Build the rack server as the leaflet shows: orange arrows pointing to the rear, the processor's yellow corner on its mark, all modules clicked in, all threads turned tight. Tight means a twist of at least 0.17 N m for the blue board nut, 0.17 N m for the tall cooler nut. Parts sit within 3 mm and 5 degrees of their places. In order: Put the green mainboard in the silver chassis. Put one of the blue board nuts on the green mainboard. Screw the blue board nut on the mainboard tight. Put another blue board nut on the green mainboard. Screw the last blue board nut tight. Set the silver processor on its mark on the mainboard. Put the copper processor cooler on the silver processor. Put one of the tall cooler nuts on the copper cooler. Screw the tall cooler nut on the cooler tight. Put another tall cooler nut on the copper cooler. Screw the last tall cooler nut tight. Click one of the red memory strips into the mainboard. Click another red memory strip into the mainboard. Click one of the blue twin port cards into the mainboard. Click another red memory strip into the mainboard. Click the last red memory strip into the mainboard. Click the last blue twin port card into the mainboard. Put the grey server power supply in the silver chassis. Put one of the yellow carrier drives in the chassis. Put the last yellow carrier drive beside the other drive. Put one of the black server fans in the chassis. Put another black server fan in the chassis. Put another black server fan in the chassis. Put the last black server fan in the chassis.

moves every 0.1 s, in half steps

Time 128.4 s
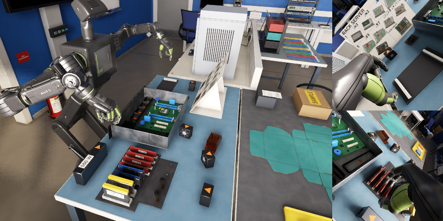C534 R445641436501600499600499497036t515521624i524572625m506572625r490540566l478539560e350620431 L504640627501600500415501553037t515489624i515417625m506456574r490460566l479461559e426612685

hold
L499500498
hold
B500499503
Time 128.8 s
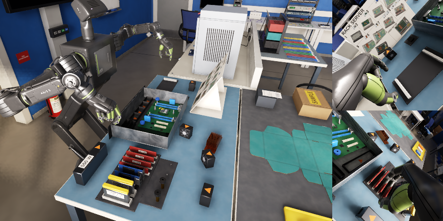C534 R445641436501600499600499497036t515521624i524572625m506572625r490540566l478539560e350620431 L504640627501600500415501553037t515489624i515417625m506456574r490460566l479461559e426612685

B499495513
B497489528
B496483543
B496478554
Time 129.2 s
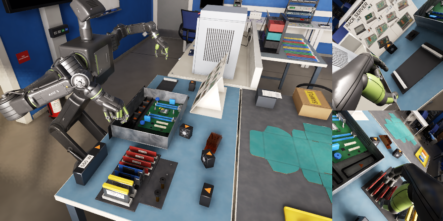C534 R454641438501600499600499507036t515521624i524572625m506572625r490540566l478539560e358620424 L494641633501600500411501545037t515489624i515417625m506456574r490460566l479461559e414612684

B495474563
B495472569
B495471571
B495471571
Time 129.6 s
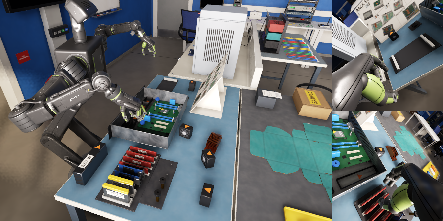C534 R472641441501600500596499527036t515521624i524572625m506572625r490540566l478539560e380620409 L471640641501600500403501525037t515489624i515417625m506456574r490460566l479461559e383612675

B495473568
B495476562
B496479552
B497484540
